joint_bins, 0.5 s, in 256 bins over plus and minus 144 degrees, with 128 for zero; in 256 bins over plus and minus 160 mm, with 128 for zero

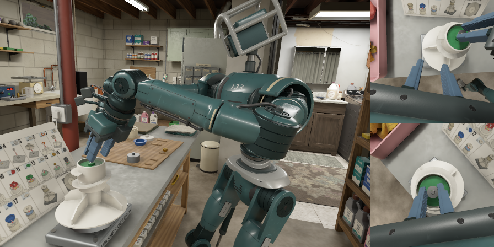R joints 90 9 -84 70 -108 76 38, 601 33 250, 39 17 -90, 41 -91 0, 21. L joints 87 41 -73 86 -90 74 -6, 585 153 289, 32 -38 -87, -76 -64 0, 34. Torso joints 431. Base. Camera 613 754 507, -39 -89 -22, -92 39 5

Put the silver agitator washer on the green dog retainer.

128 128 128 128 128 128 128 0 128 128 128 128 128 128 128 78 128 128 128 128
